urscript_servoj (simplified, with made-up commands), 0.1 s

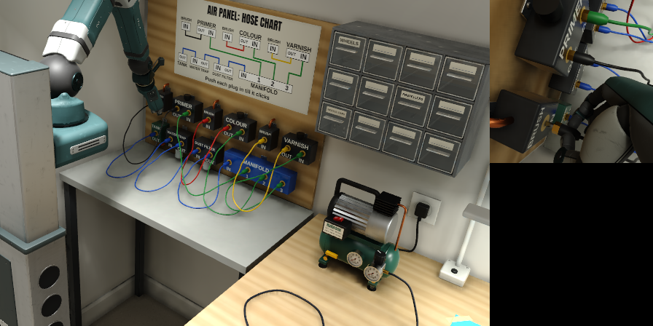R joints -19 43 109 1 131, 620 207 209, 53 66 -53, 2 -63 -77, 2, tips 18 34 106, 18 57 108, 7 44 64. Torso joints 770. Camera -746 -1068 897, 77 47 -43, 56 -82 10
servoj([-0.3280, 0.7478, 1.8966, 0.0201, 2.2846])
rq_move(250)
set_thumb([0.018, 0.034, 0.106])
set_index([0.018, 0.057, 0.108])
set_middle([0.007, 0.044, 0.064])
set_torso([0.770])

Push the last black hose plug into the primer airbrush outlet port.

servoj([-0.3278, 0.7490, 1.8906, 0.0305, 2.2893])
rq_move(254)
set_thumb([0.018, 0.037, 0.105])
set_index([0.019, 0.053, 0.106])
set_middle([0.007, 0.045, 0.064])
